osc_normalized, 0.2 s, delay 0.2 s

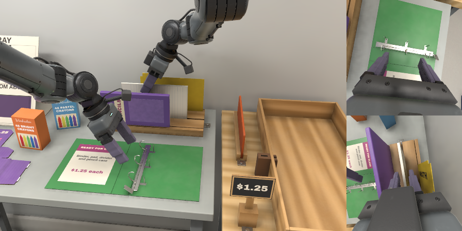R 470 -81 911, 6 46 -88, 99 -14 0, 27. L 238 -34 840, -7 -49 -87, -99 14 0, 80. Base. Camera -509 -149 1386, 86 -2 -51, -2 -100 0

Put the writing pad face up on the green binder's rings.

[-0.001, 0.002, -0.004, 0.000, 0.003, -0.013, 0.72, 0.000, 0.000, 0.000, 0.000, 0.000, 0.000, -0.70, 0.000, 0.000, 0.000]
